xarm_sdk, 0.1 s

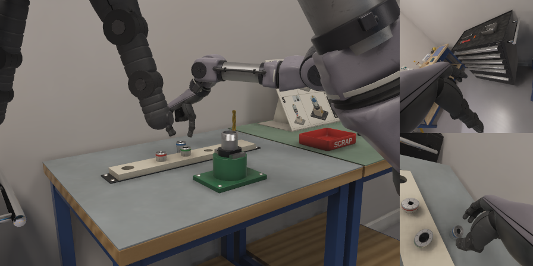R 632 -588 71, 0 0 -100, 94 -34 0, 46, tips 15 16 124, 23 77 126, 5 77 126, -11 40 66, -27 38 59. L 560 272 291, 0 0 -100, -100 0 0, 96, tips 15 12 123, 26 -105 124, 5 -106 125, -16 -106 122, -40 -102 103. Base. Camera 451 490 330, 11 -97 -23, -99 -11 -2
right.set_servo_cartesian([631.6, -587.8, 71.0, 179.9, 0.0, 70.2])
right.set_gripper_position(408)
right.move_thumb(14.9, 16.4, 124.4)
right.move_index(23.2, 77.5, 125.8)
right.move_middle(5.0, 77.4, 125.6)
right.move_ring(-11.3, 39.9, 65.9)
right.move_little(-27.1, 37.8, 59.2)
left.set_servo_cartesian([560.3, 271.7, 291.3, -180.0, -0.1, -90.0])
left.set_gripper_position(850)
left.move_thumb(15.0, 12.0, 123.1)
left.move_index(25.9, -105.4, 124.4)
left.move_middle(5.0, -106.2, 125.3)
left.move_ring(-16.1, -106.3, 121.7)
left.move_little(-39.7, -102.0, 103.2)
base.move(0.0, 0.0, 0.0)

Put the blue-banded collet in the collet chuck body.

right.set_servo_cartesian([631.6, -587.8, 54.9, 179.9, 0.0, 70.2])
right.set_gripper_position(323)
right.move_thumb(14.9, 21.4, 124.4)
right.move_index(22.2, 71.5, 125.8)
right.move_middle(5.0, 71.4, 125.6)
right.move_ring(-11.4, 39.9, 66.0)
right.move_little(-27.4, 37.7, 59.3)
left.set_servo_cartesian([560.2, 271.8, 291.3, -180.0, 0.0, -90.0])
